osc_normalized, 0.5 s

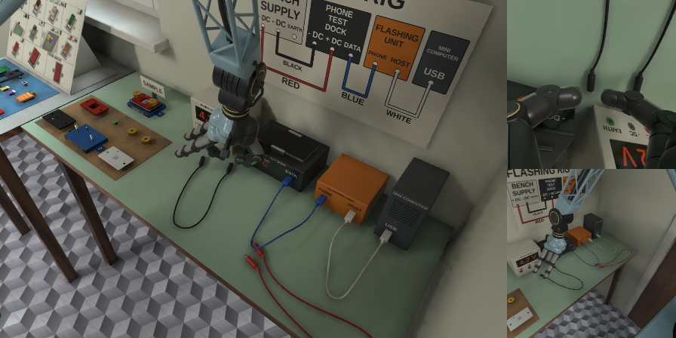R 697 62 47, 6 19 -98, -54 83 13, 22, tips 0 -24 158, 30 124 157, 0 21 160, -30 123 158. Camera 248 -457 676, 52 50 -69, 71 -70 3

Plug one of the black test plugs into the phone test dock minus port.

[-0.005, 0.021, -0.062, 0.001, 0.002, 0.009, 0.71, 0.000, 0.000, 0.000, 0.000, 0.000, 0.000, 0.000, 0.000, 0.000, 0.000, 0.000, 0.000]
